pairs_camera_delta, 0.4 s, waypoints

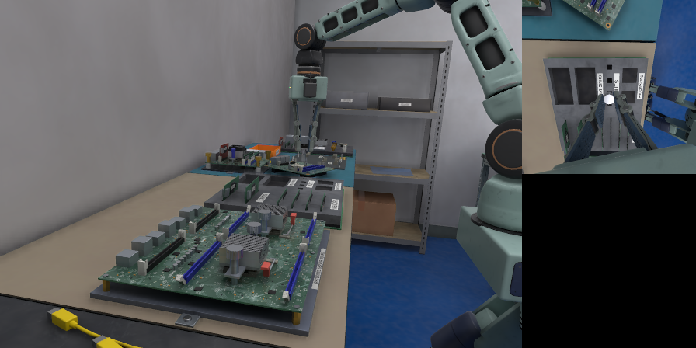R 121 -83 1073, -3 98 20, 100 3 4, 21. Base. Camera 252, 3 -98 -21

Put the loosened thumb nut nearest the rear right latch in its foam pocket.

position x=+13 y=+28 z=+61 rotation rx=-0.1 ry=+14.1 rz=+2.9 grip=-8 | base forward=+0 left=+0 turn_left=+0.0
